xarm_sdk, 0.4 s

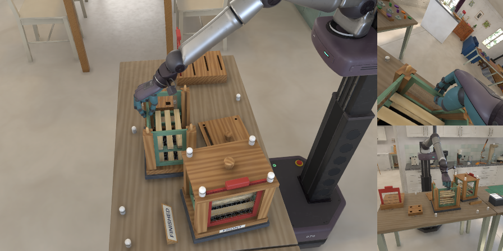R 789 103 1052, 2 0 -100, 100 2 2, 5, tips 15 35 125, 24 55 126, 6 55 126, -10 42 59, -21 40 54. Base. Camera 738 1017 1915, -8 -69 -72, -99 11 0
arm.set_servo_cartesian([788.5, 103.3, 1052.0, 178.8, 0.0, 90.9])
arm.set_gripper_position(42)
arm.move_thumb(14.8, 35.2, 124.7)
arm.move_index(24.2, 55.2, 125.8)
arm.move_middle(6.3, 54.8, 125.9)
arm.move_ring(-9.6, 42.0, 59.2)
arm.move_little(-21.3, 40.4, 53.9)
base.move(0.0, 0.0, 0.0)

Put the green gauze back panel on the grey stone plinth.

arm.set_servo_cartesian([780.4, 102.3, 1084.4, 178.9, 0.1, 88.4])
arm.set_gripper_position(364)
arm.move_thumb(14.7, 17.0, 124.5)
arm.move_index(23.2, 73.6, 125.7)
arm.move_middle(6.2, 76.1, 125.7)
arm.move_ring(-9.6, 40.0, 62.2)
arm.move_little(-21.3, 39.4, 57.9)
base.move(0.2, -0.2, 0.0)
